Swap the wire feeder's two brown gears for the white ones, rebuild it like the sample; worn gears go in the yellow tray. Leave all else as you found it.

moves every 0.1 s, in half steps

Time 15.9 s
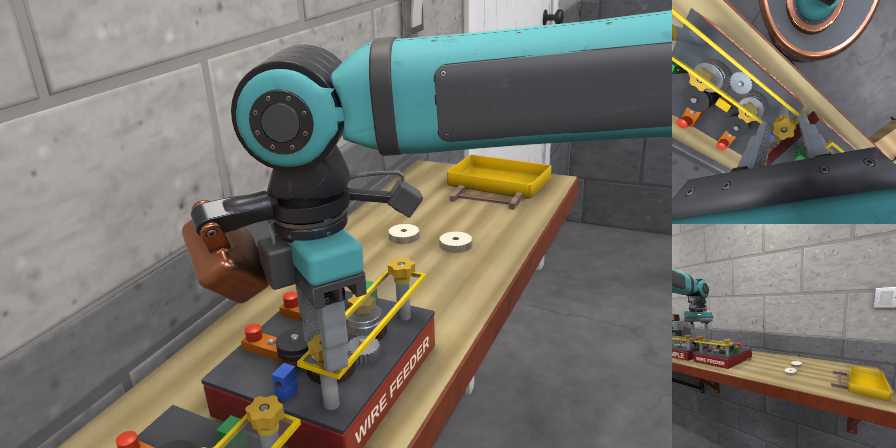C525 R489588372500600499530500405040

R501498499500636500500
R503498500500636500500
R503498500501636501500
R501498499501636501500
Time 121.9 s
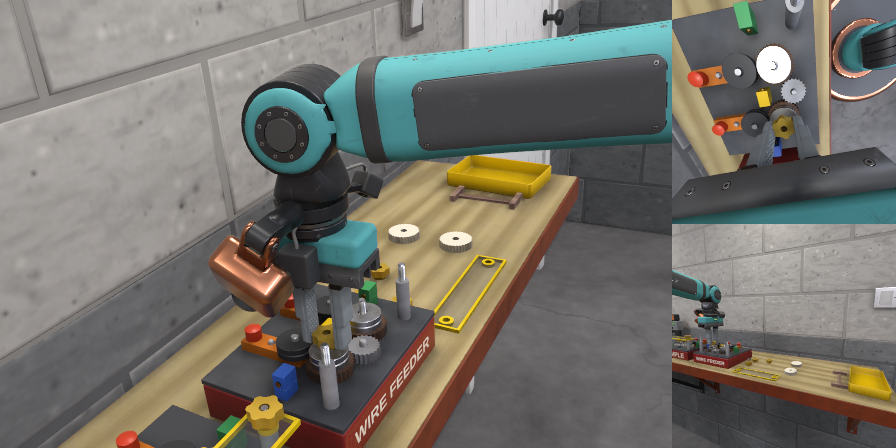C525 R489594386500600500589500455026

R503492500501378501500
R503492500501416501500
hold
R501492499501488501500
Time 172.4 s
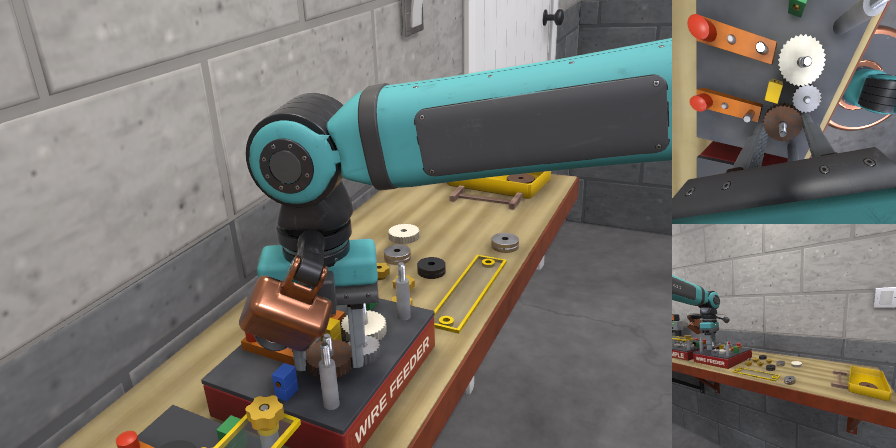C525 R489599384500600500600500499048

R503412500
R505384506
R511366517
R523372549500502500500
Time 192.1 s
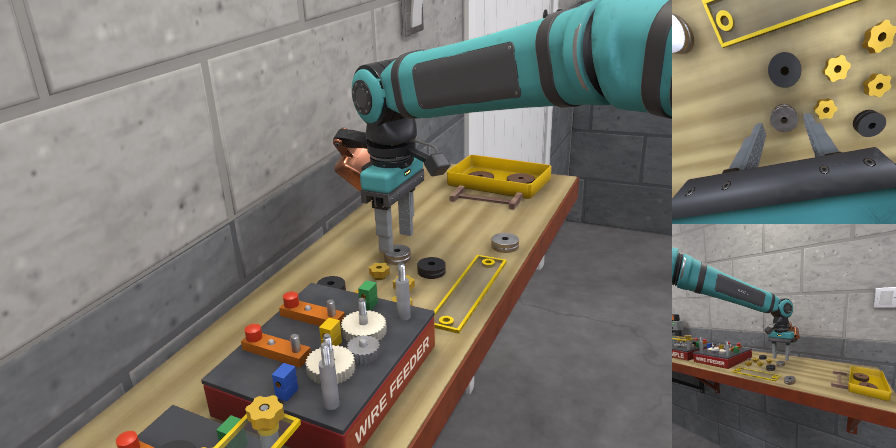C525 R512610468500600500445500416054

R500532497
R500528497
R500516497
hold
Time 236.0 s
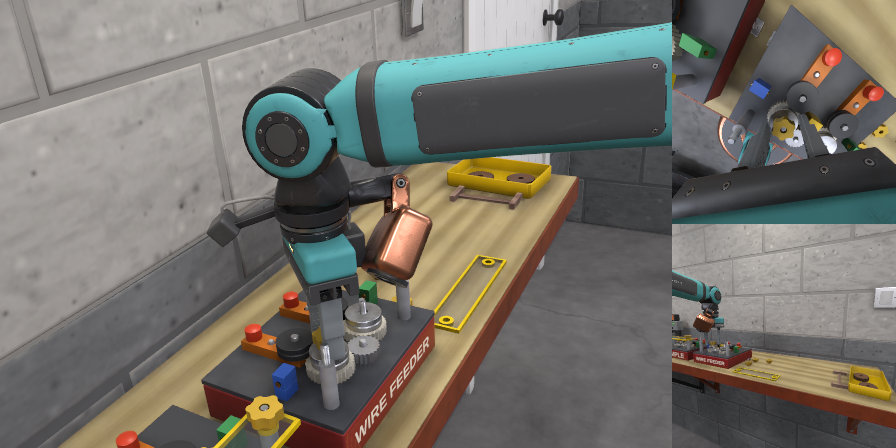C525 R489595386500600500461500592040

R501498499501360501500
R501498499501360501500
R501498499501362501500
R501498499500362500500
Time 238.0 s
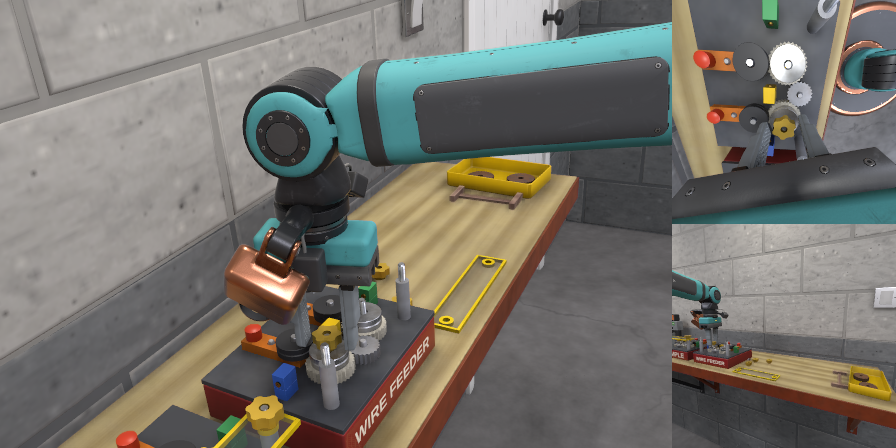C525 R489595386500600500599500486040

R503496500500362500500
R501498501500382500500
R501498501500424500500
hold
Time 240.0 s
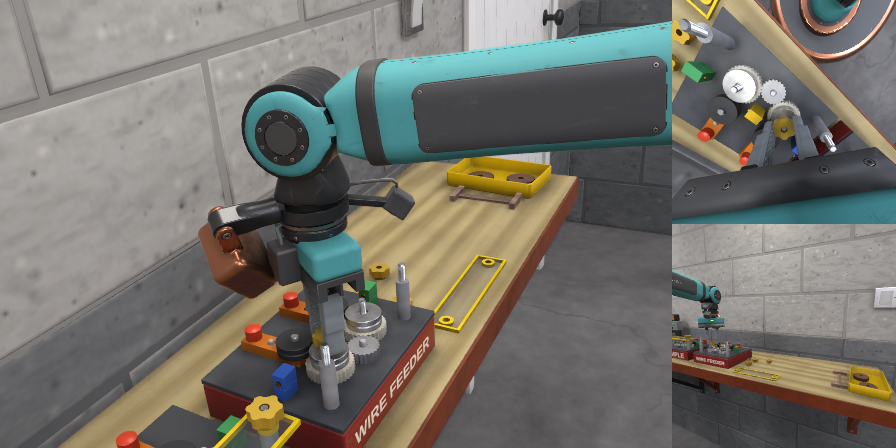C525 R489595386500600500531500405026

R500498500501640501500
R500498500501640501500
R500498500501640501500
R500498500501638501500
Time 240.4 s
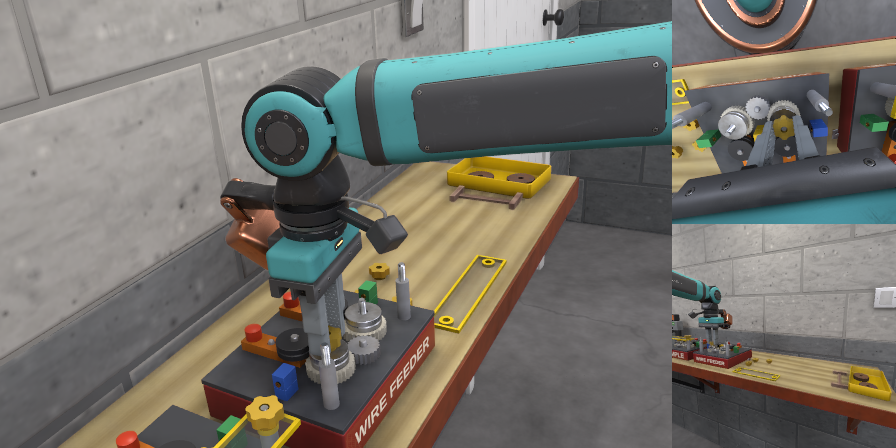C525 R489595386500600500450500413026

R500498500501638501500
R500498500501638501500
R500498500501638501500
R500498500501638501500
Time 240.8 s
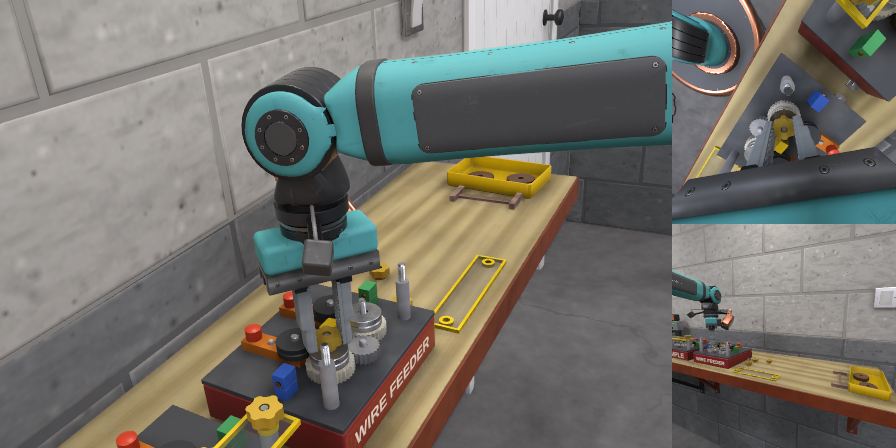C525 R489595386500600500402500478026

R500498500501640501500
R501498501501640501500
R501498501501640501500
R501498501501638501500
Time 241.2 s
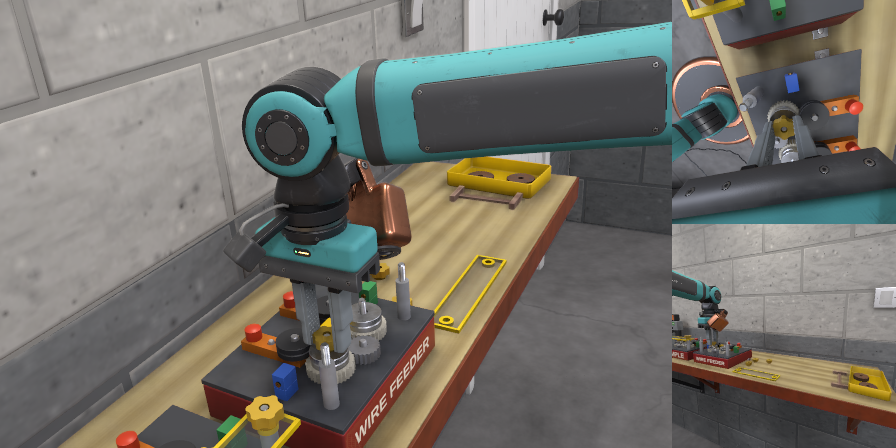C525 R489595386500600499419500558026

R503498500501638501500
R503498500501638501500
R503498500500638500500
R503498500500618500500
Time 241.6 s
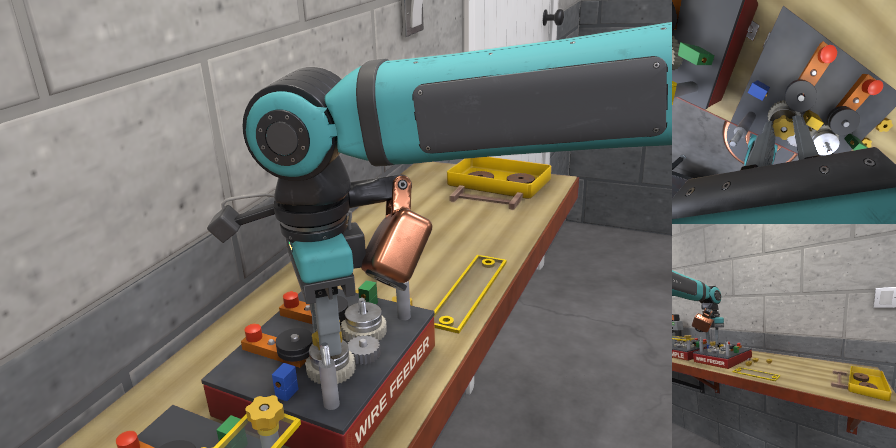C525 R488595386500600500488500599026

R503498500500574500500
R503498500500532500500
hold
hold
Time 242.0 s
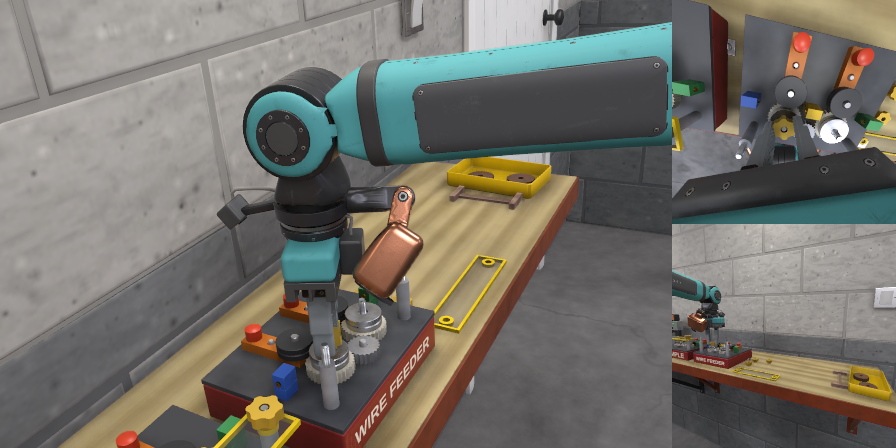C525 R488595386500600500510500599026

hold
R503498500501500499514
hold
R501498499
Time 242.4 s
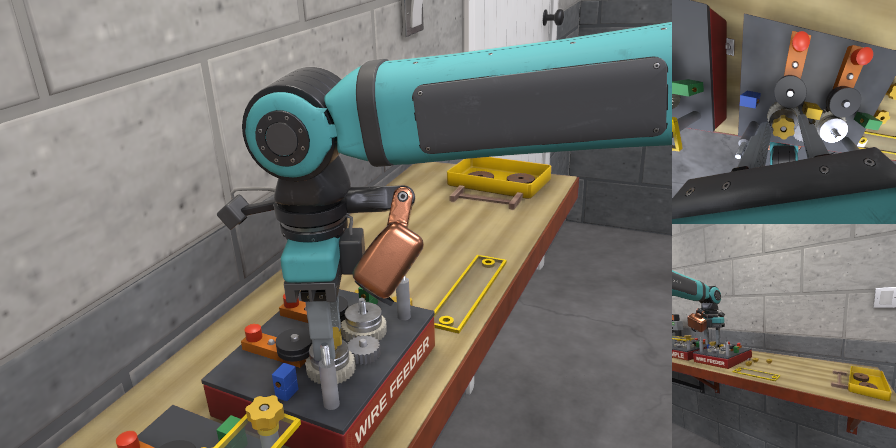C525 R489595386500600500511500599040

hold
R501498499500478500500
R501498499500436500500
R501498499500396500500
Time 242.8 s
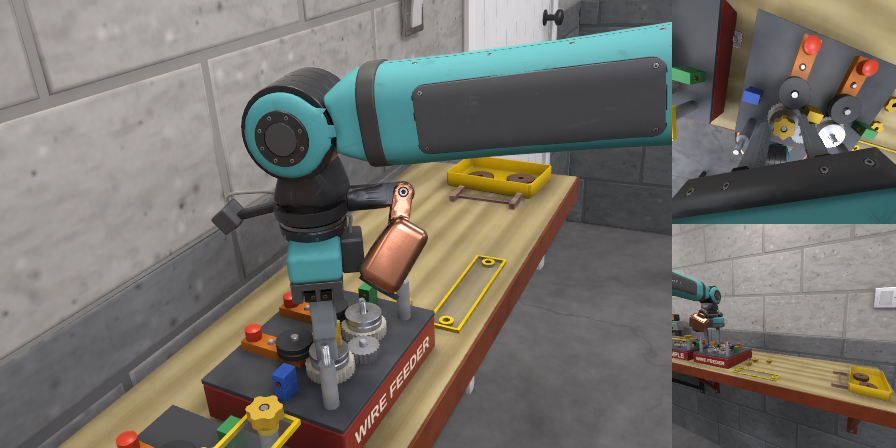C525 R489595386500600500490500599040

R501498499500372500500
R503498500500366500500
R503498500500366500500
R503498500500366500500
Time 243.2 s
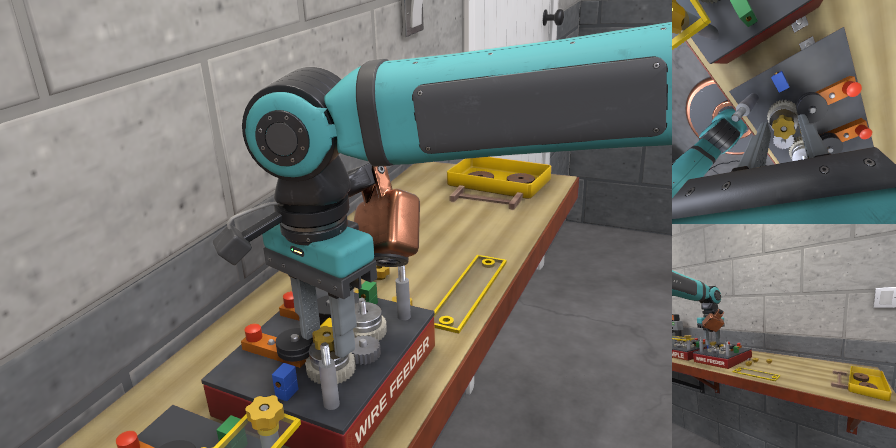C525 R489595386500600500422500563040

R501498499500366500500
R501498499500364500500
R501498499500364500500
R501498499500364500500
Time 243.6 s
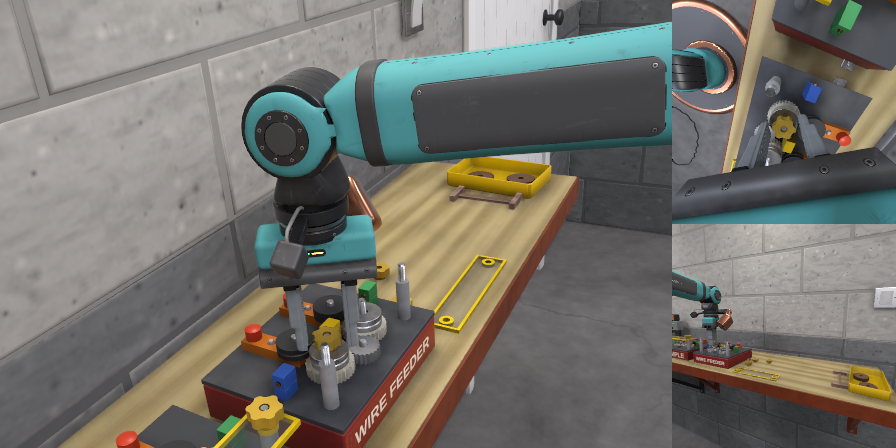C525 R489595386500600500401500486040

R501498499501366501500
R501498499501366501500
R503498500500366500500
R503498500500364500500
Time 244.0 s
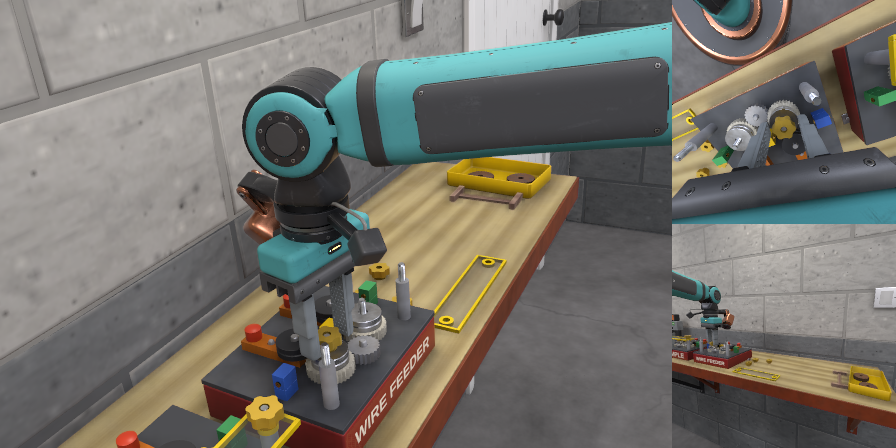C525 R489595386500600500442500419040

R501498501500364500500
R501498499500364500500
R501498499500366500500
R501498499500366500500
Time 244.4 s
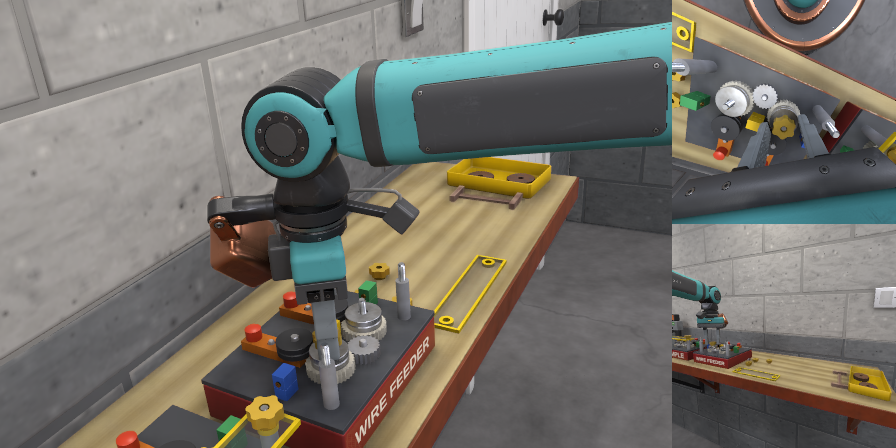C525 R489595386500600500519500402040

R503498500500366500500
R503498500500366500500
R501498499500366500500
R500498500500364500500
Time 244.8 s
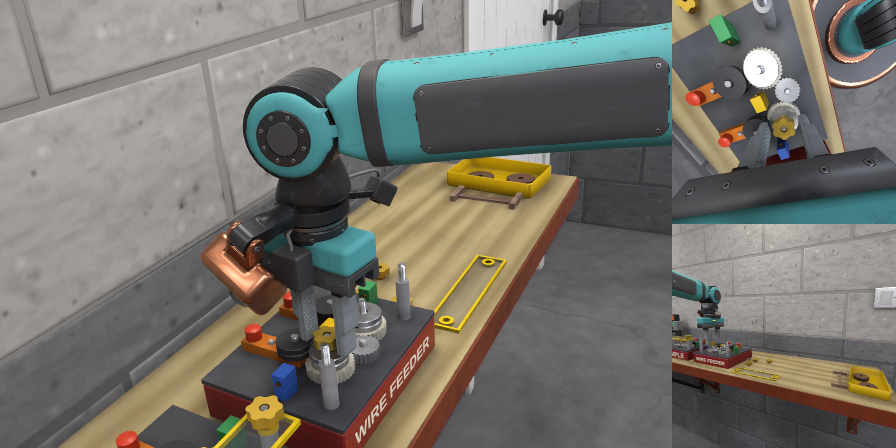C525 R489595386500600500584500446040

R501498499500364500500
R501498499500364500500
R501498499500366500500
R500498500500372500460
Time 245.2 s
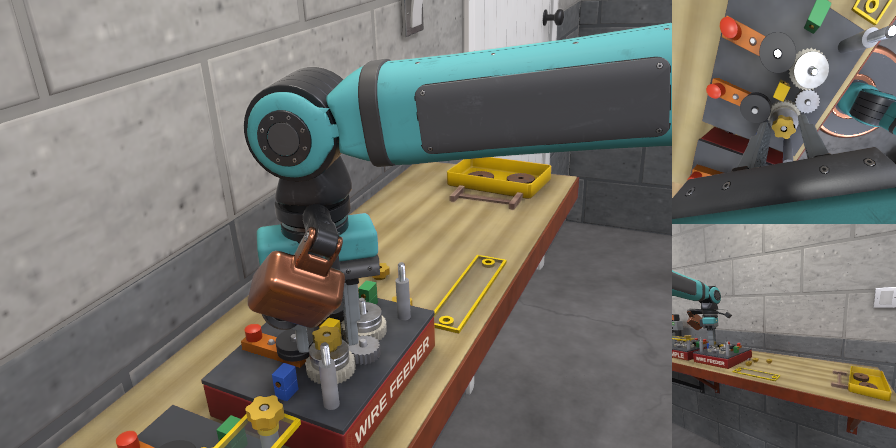C525 R489595386499600500597501524040

R501498501501410499500
hold
hold
R501498499500506500500
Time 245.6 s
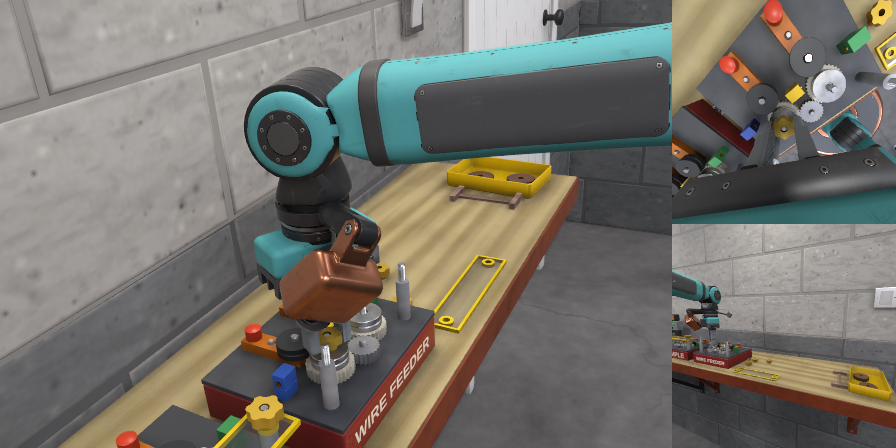C525 R489595386499600500586501551026

R501498499500546500500
R501498499500590500500
R501498499500622500500
R501498499500632500500
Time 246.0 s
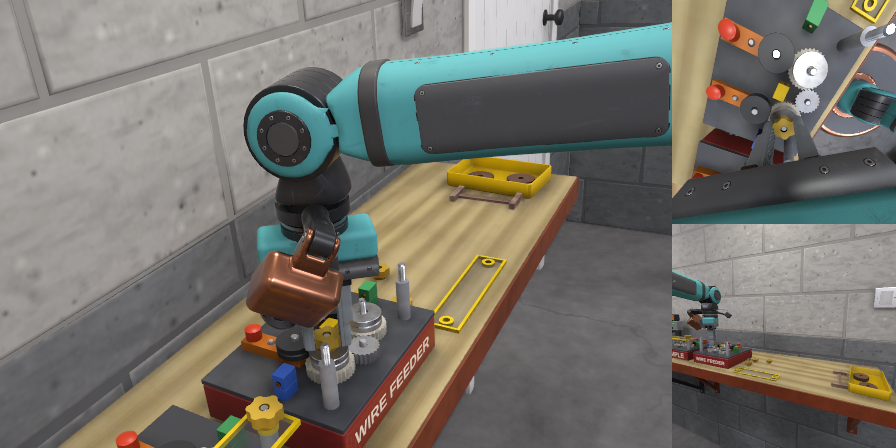C525 R489595386500600500600500502026

R501498499500634500500
R501498499500636500500
R501498499499636501500
R501498499499634501500
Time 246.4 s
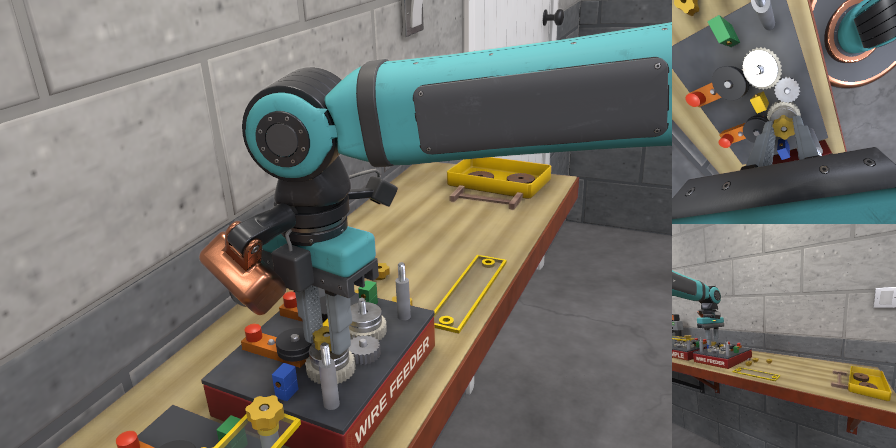C525 R489595386500600501577500437026

R501498499499634501500
R501498499499634501500
R501498499499636501500
R501498499499636501500
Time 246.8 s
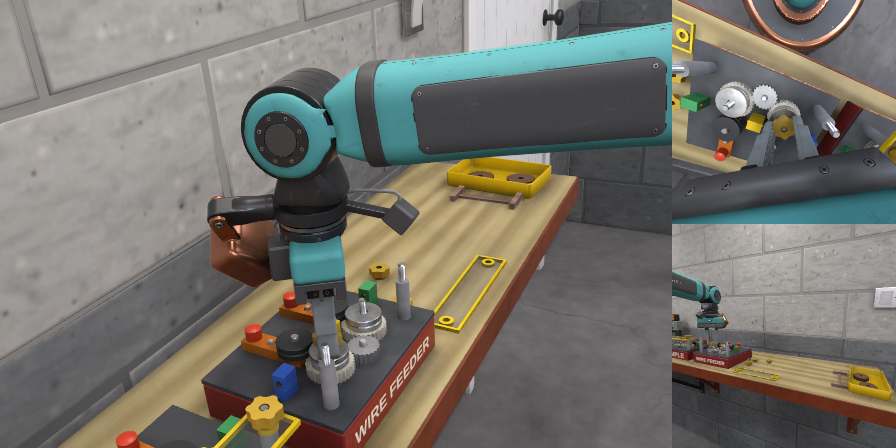C525 R489595386501600500497500400026

R501498499500636503500
R501498499500634503500
R501498499500634503500
R501498499500634503500
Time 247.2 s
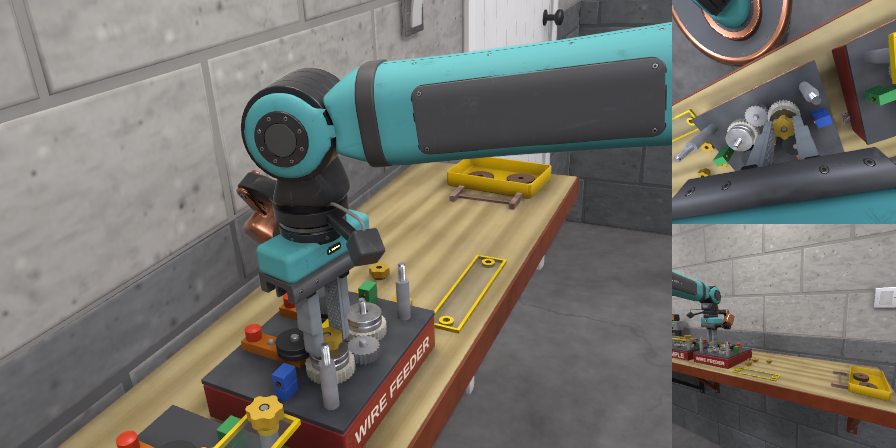C525 R489595386500600500433500426026

R501498499500636503500
R501498499500636503500
R501498499501636501500
R501498499501634501500
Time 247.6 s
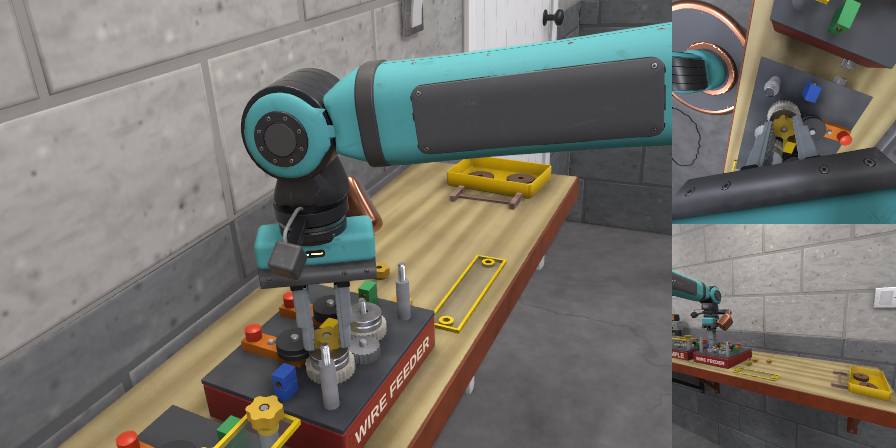C525 R489595386501600500400501508026

R501498499501634501500
R501498499501634501500
R501498499501636501500
R501498499501636501500
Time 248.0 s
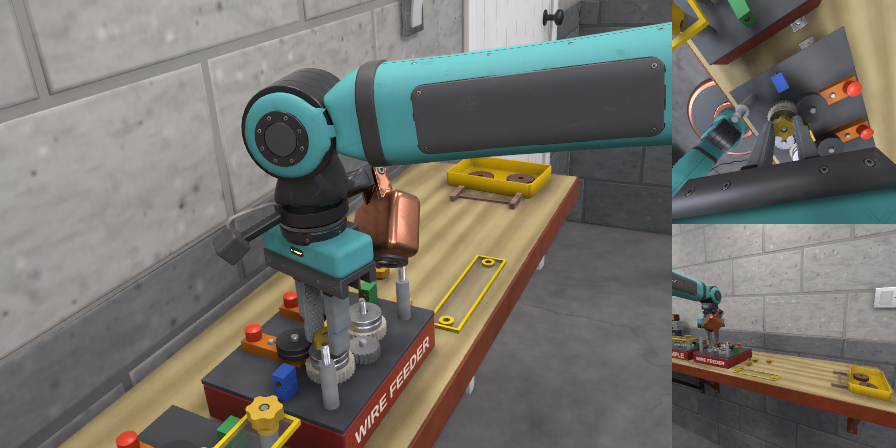C525 R489595386500600499437501578026

R501498499501636501500
R501498499501634501500
R501498499501606501500
R501498499501562501500
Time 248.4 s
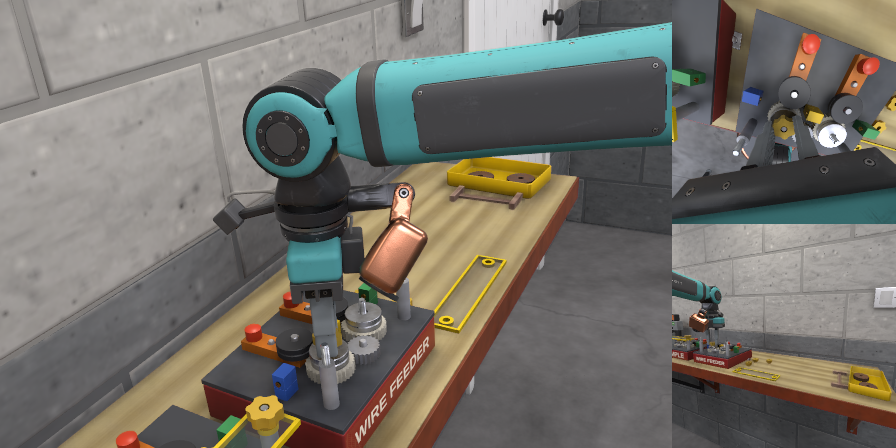C525 R489595386500600499505501600026

hold
hold
hold
R501498499503500500514
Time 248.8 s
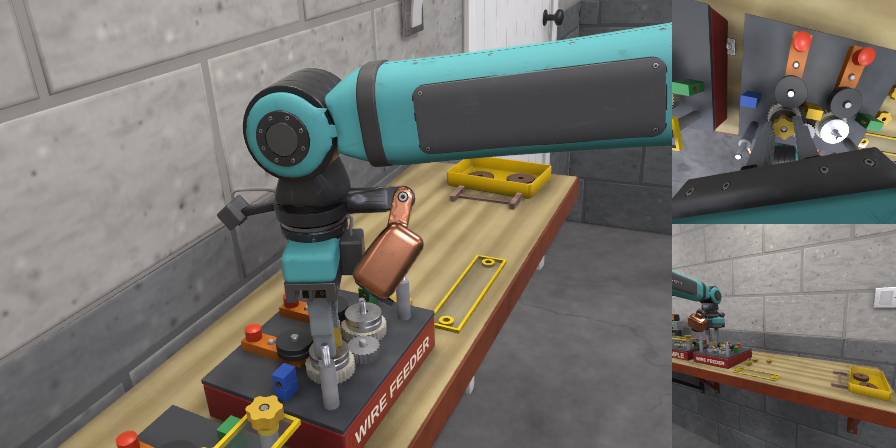C525 R489595386500600499510501599027

hold
hold
hold
R501498501500490500500
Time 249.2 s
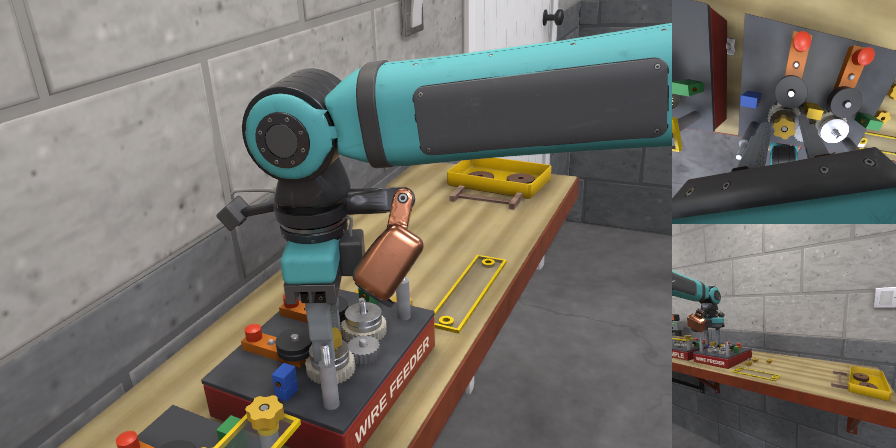C525 R489595386500600500510500599040

R501498501500448500500
R501498501500404500500
R501498499500372500500
R501498499500364500500
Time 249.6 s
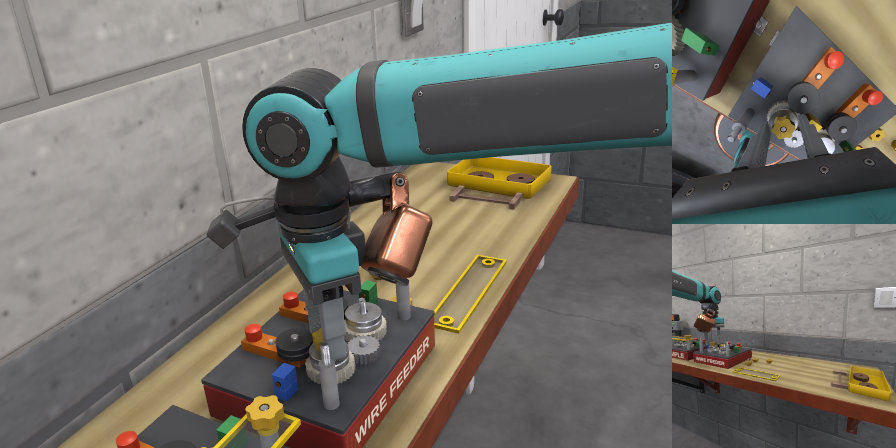C525 R489595386500600500457500590040

R501498499500362500500
R501498499500360500500
R501498499500360500500
R501498499500360500500
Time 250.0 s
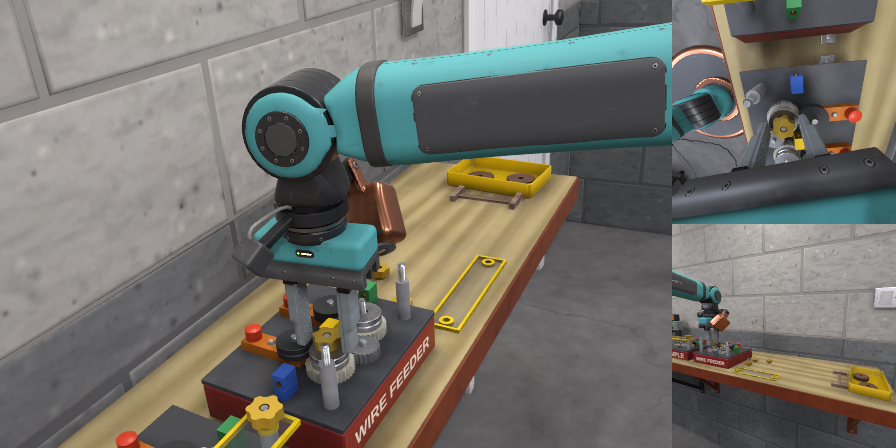C525 R488595386500600500408500538040

R503498500500360500500
R503498500501360501500
R503498500501362501500
R501498499501362501500
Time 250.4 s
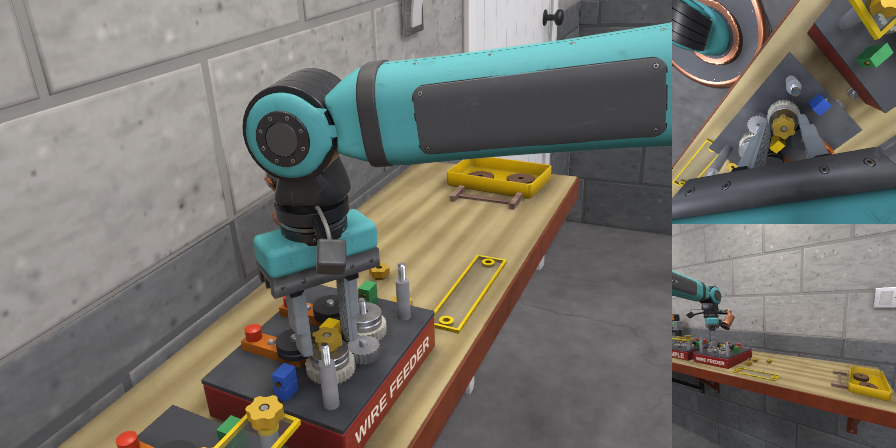C525 R489595386500600500410500457040

R501498499500362500500
R501498499500360500500
R501498499500360500500
R503498500500360500500
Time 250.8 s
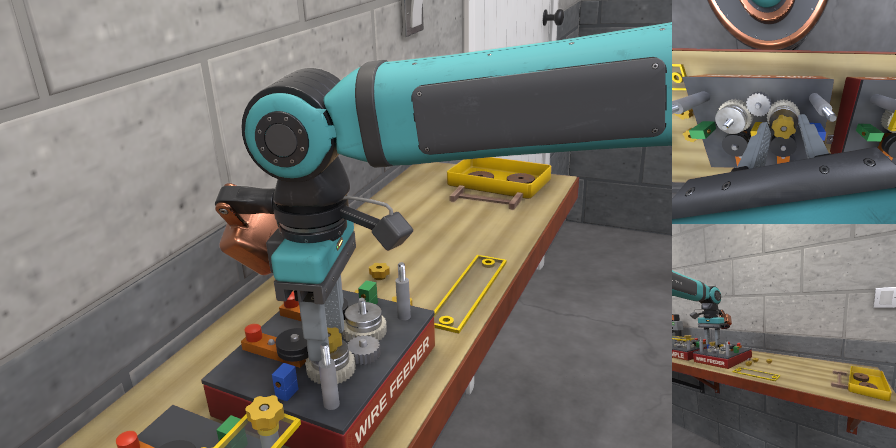C525 R488595386500600500482500402040

R503498500500360500500
R503498500500362500500
R501498499500362500500
R501498499500362500500
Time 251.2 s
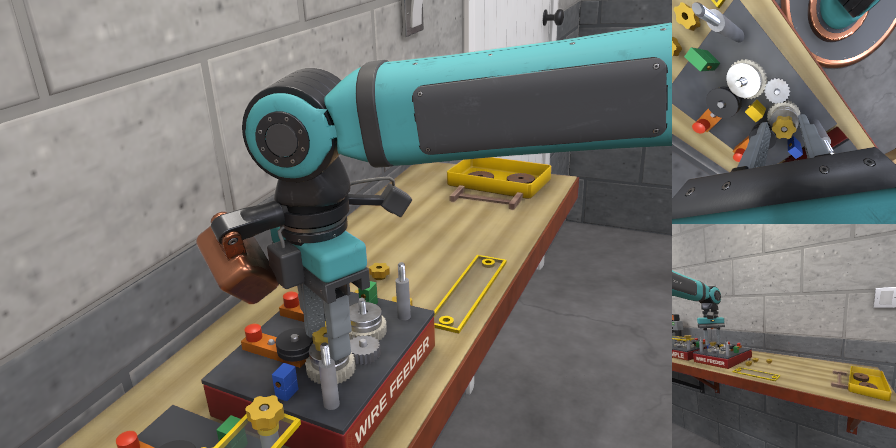C525 R489595386500600500561500420040

R501498499500360500500
R501498499500360500500
R501498499500360500500
R501498499500360500500
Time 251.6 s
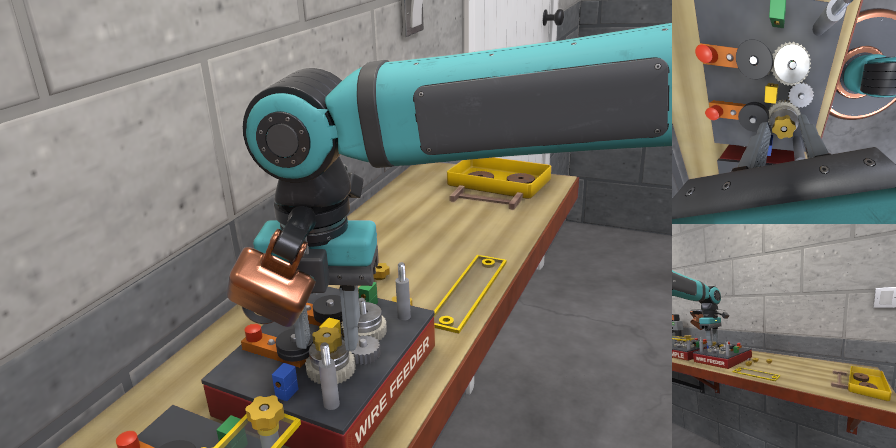C525 R489595386500600500600500492040

R503498500500360500500
R503498500500362500500
R501498501501364499460
R500498500501398499500
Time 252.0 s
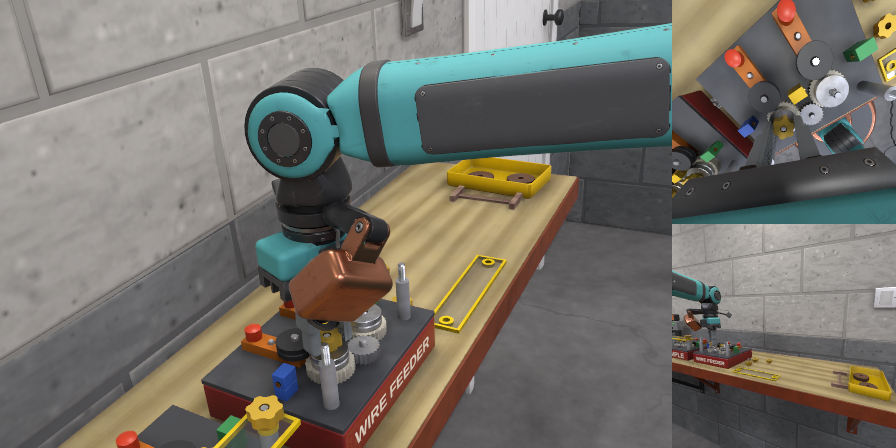C525 R489595386499600500573500568026

hold
R501498499500482500500
R501498499500500500500
R501500499500538500500
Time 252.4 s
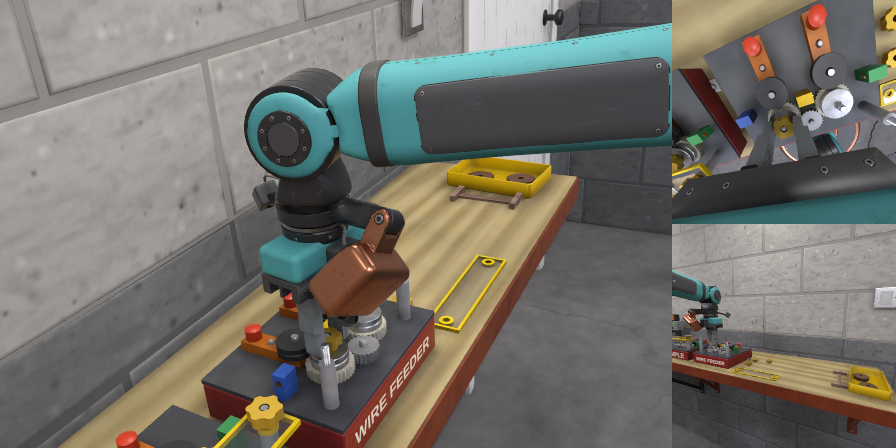C525 R489595386499600500563500578026

R501500499500584500500
R501500499500620500500
R501500499500634500500
R501500499500638500500
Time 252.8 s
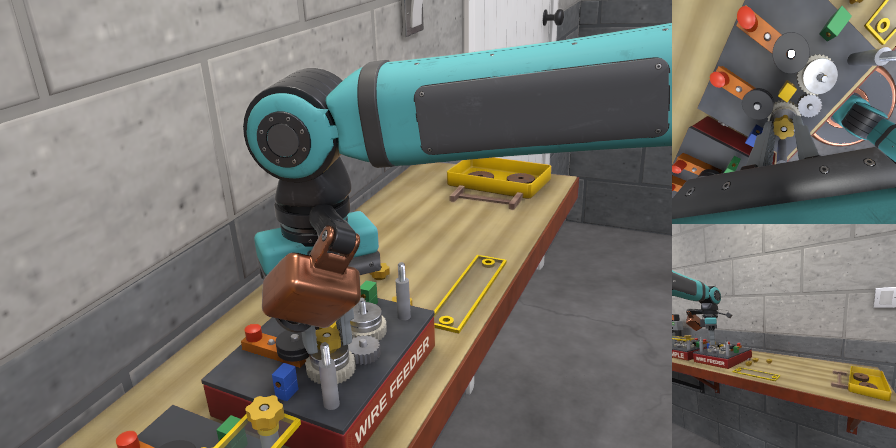C525 R489595386500600500598500521026

R501500499500640500500
R501500499500640500500
R501500499499638501500
R501500499499638501500
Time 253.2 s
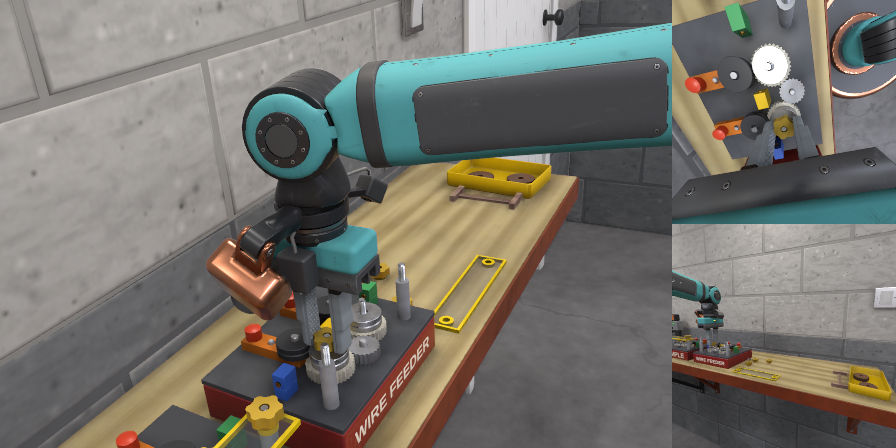C525 R489595386500600500581500441026

R501500499499638501500
R501500499499638501500
R501500499499638501500
R501500499500638503500
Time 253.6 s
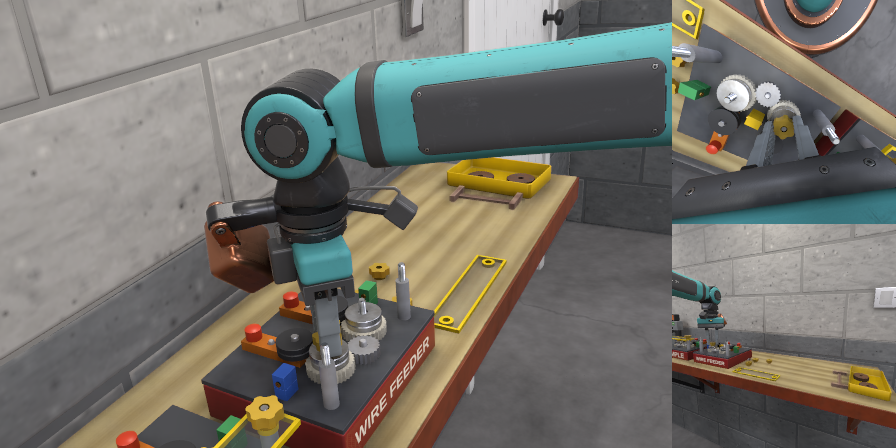C525 R489595386500600500512500401026

R501500499500638503500
R501500499500638503500
R501500499501638501500
R501500499501638501500
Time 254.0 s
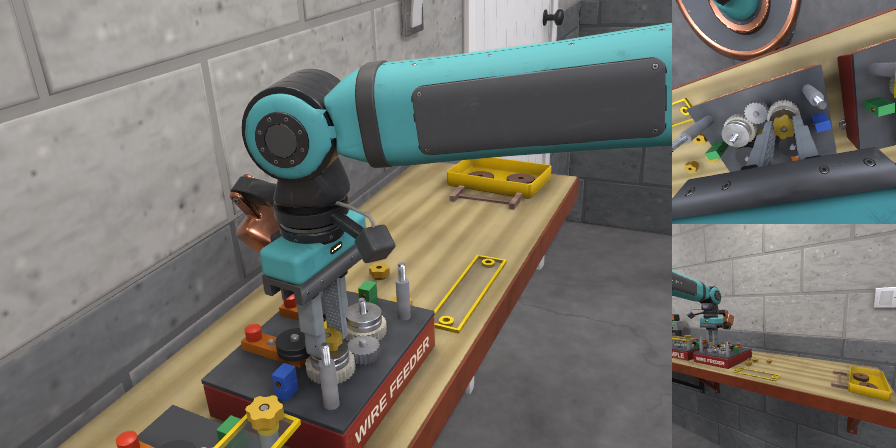C525 R489595386500600500435500424026

R501500499501638501500
R501500499501638501500
R501500499501638501500
R501500499501638501500
